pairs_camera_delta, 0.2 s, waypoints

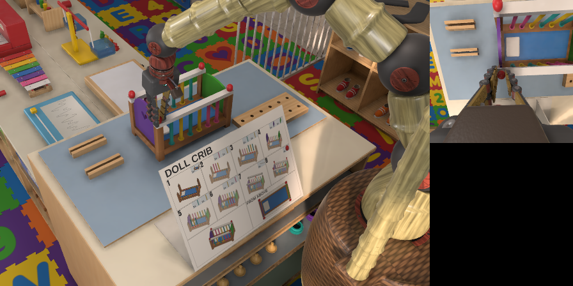R -166 -79 1272, -14 62 77, 78 -40 47, 19. Base. Camera 1037, 5 -71 -70

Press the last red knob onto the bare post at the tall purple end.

position x=+0 y=+0 z=+0 grip=-19 | base forward=+0 left=+0 turn_left=+0.0
